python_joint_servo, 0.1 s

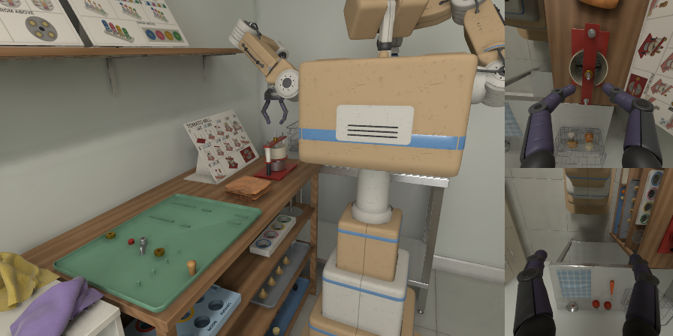R joints 141 -10 -100 90 -68 49 106, 284 14 329, 0 0 -100, 0 100 0, 126, tips 0 -74 146, 0 74 147. L joints -15 130 9 112 -65 32 45, 307 478 246, -2 0 -100, -12 99 0, 41, tips 0 29 146, 0 -29 146. Torso joints 544. Base. Camera -993 -112 518, 83 46 -33, 47 -88 -5
right.servo_j([2.456, -0.183, -1.747, 1.571, -1.180, 0.852, 1.851])
right.gripper.move(0.126)
right.move_thumb(0.000, -0.074, 0.146)
right.move_index(0.000, 0.074, 0.147)
left.servo_j([-0.267, 2.271, 0.156, 1.947, -1.133, 0.550, 0.779])
left.gripper.move(0.041)
left.move_thumb(0.000, 0.029, 0.146)
left.move_index(0.000, -0.029, 0.146)
torso.move(0.544)
base.move(0.000, 0.000, 0.000)

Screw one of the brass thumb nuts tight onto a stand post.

right.servo_j([2.461, -0.182, -1.734, 1.583, -1.183, 0.849, 1.866])
left.servo_j([-0.245, 2.262, 0.146, 1.962, -1.139, 0.545, 0.778])
left.move_index(0.000, -0.028, 0.146)
base.move(-0.020, 0.003, 0.000)
